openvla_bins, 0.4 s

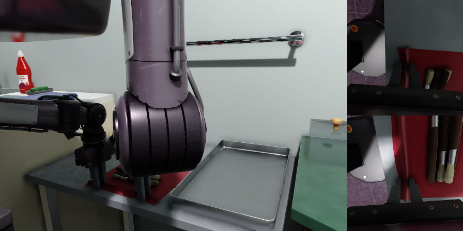R -79 211 692, 5 97 25, 46 -24 85, 16. L -220 198 766, 5 97 25, 48 -24 84, 15. Base. Camera 1104, -4 -97 -25

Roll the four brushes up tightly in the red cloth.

128 128 128 128 128 128 28 128 128 128 128 128 130 28 128 128 128
